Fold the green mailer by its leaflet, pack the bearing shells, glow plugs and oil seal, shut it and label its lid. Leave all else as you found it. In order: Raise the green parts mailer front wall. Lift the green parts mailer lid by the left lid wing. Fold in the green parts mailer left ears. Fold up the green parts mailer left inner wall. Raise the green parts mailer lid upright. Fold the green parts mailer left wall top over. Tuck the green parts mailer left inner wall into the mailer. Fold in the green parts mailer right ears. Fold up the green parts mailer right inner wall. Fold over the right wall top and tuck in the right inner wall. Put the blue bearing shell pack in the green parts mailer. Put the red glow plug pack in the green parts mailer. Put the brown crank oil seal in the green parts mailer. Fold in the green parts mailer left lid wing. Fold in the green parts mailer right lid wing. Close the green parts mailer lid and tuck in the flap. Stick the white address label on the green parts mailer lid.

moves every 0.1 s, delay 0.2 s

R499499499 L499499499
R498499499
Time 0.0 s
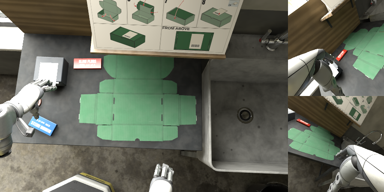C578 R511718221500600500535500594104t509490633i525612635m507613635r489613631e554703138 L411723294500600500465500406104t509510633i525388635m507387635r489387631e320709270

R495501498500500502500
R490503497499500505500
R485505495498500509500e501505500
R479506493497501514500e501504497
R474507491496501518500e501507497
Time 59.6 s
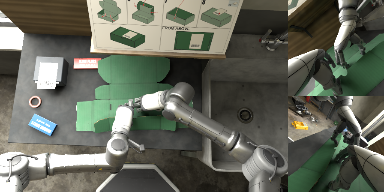C578 R508766294500600502400500497069t512508634i525592635m506593635r488594631e593695238 L487759288502597526489526404023t515477621i517422623m506453580r489456571e397703234

L500521505t500496503
Rt500503500i501504501 L500521505t500497504
L500520506
Lt500499505
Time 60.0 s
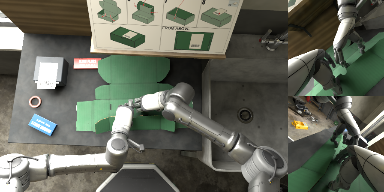C578 R508766294499600502400499497069t512508634i524592635m506593635r488594631e593695238 L486761288502597525489525404021t516475619i517422623m506453580r489456571e398703233

Lt500499506
hold
Rt501503500 Lt500500506
Ri502505499 Lt500500507
Lt499501507
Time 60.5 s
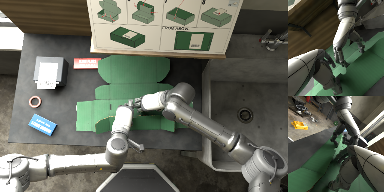C578 R509766294499600502400499497068t512508634i524592636m506593636r488594631e593695238 L486761288502597525489525404021t516474619i517422623m506453580r489456571e398703233

Rt501504500
Rm501502501
Rt501505501
Ri499499501
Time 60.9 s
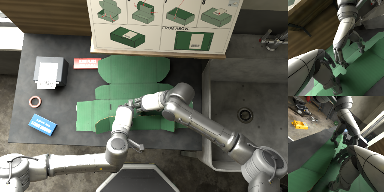C578 R508766294499600503400499497071t512508633i526597635m506593635r488594631e593695238 L486761288502597524489525404021t516475620i517422623m506453580r489456571e398703233

Lt499501507
Ri499497500
Ri499496500
R502511500498500500500t501505500 Lt499502507
Ri499496500
hold
Rt501506500i499496500m501503501
hold
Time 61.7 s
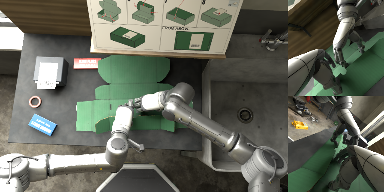C578 R508766294499600502400499497069t512508634i525594635m506593635r488594631e593695238 L486761288502597524489525404021t516475620i517422623m506453580r489456571e398703233

hold
hold
hold
Lt499503507
Rt501506500
Ri500497500
Rt501507500
hold
Ri500497501
hold
Rt501507501
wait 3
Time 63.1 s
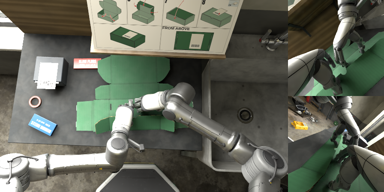C578 R509766294499600502400499497069t512508634i525593636m507594636r488594631e593695238 L486761288502597524489524404021t516475620i517422623m506453580r489456571e398703234

hold
hold
Ri500498500
Rt501507500
Ri500498499
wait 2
Rt501506499m500501500
Ri500502500
Rm500501501
hold
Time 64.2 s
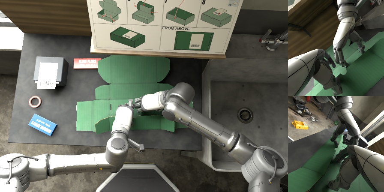C578 R509766294500600502400500497067t512509634i525591635m507594635r488594631e593695238 L486761288502597524489524404021t516475620i517422623m506453580r489456571e398703234

Ri501503501m500500501
hold
Rt501506501i501504501
hold
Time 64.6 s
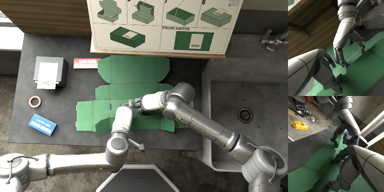C578 R509766294499600502400499496068t512509633i524591635m507594635r488594631e593695238 L486761288502597524489524404021t516475620i517422623m506453580r489456571e398703234

Lt499502507
Ri501505500
Rm499499501
Ri501506500
hold
Rt501505500 Lt499501507
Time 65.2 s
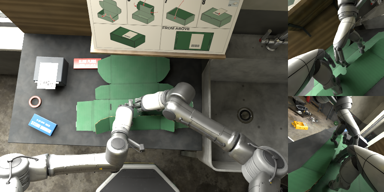C578 R509766294499600502400499497067t512509634i525592636m507594636r488594631e593695238 L486761288502597524489524404021t516475620i517422623m506453580r489456571e398703234

R501511500t501505500
hold
Ri500499499
hold
Ri500498499
Ri500498500m500500501
hold
Rm501500500
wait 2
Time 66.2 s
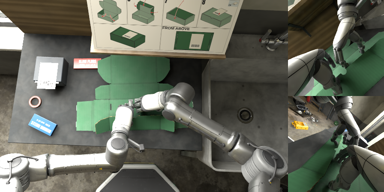C578 R508766294499600502400499496069t512508634i525594635m506593635r488594631e593695238 L486761288502597524489524404021t516475620i517422623m506453580r489456571e398703234

hold
Ri499499501
hold
Rm500500501 L500519506t499501507
Rm500500501 L501512504e502503498
L501505503e501501499
L501498501t499501507e499500499
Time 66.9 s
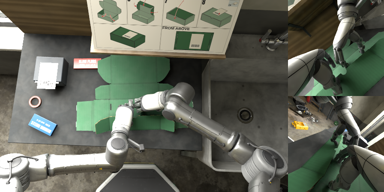C578 R508766294499600502400499496069t512508634i525593636m507593635r488594631e593695238 L486761288502597524489524404021t516475620i517422623m506453580r489456571e398703234

L501494498e498500498
L501494491e498502496
Rt501506501i499499500 L501495484t500499500e498504493
L501496477t500500498e498506490
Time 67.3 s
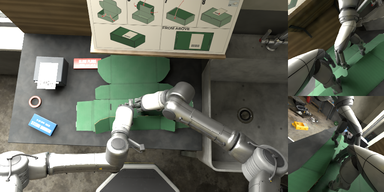C578 R509766294499600501400499496068t512509634i525594636m507593635r488594631e593695238 L487758288502597525489525404022t515476626i517422623m506453580r489456571e397702234

Rm499500501 L501498474e498507488
L501500473t500501498e499507488
L501501476t500501498e499507489
L501501485t500500497e500505493
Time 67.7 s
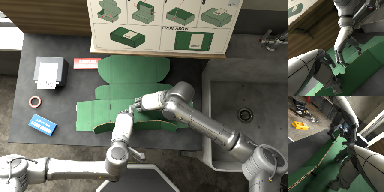C578 R508766294499600501400500497068t512509634i525593636m507593635r488594631e593695238 L487755280502597526489526404022t515476626i517422623m506453580r489456571e396704231

Rt501505500 Le500502498
hold
hold
Ri499499500m499500501
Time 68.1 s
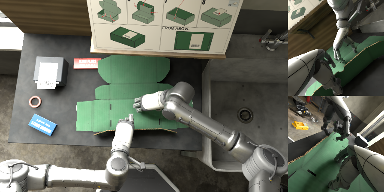C578 R508766294499600501400500496068t512509634i525593636m507593635r488594631e593695238 L487755273503597526489526404022t515476623i517422623m506453580r489456571e396706228

Ri499499499
Rt501505500m498500501 L500501500
L500502501
hold
Rt501506500i501501501
hold
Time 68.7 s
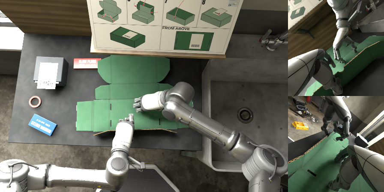C578 R508766294499600501400499496068t512508634i524592635m507593635r488594631e593695238 L487756273502597526489526404022t515476622i517422623m506453580r489456571e396706228

hold
L499493500
L499485500
Rm499500501 L500480500
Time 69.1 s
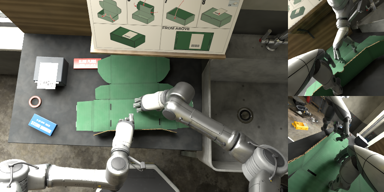C578 R508766294499600501400499496068t512509634i525593636m506593635r488594631e593695238 L487756273502597526489526404022t515476622i517422623m506453580r489456571e396706228

L499479502500499500500t500502500i500498500e499494507
L492487515499497501500t499506501i499495501e498491510
R501511499501500500500 L486497530498495501500t498509504i499492504e496490511
R500510497507500500500 L481501540498493501500t497511507i499491507e496490512
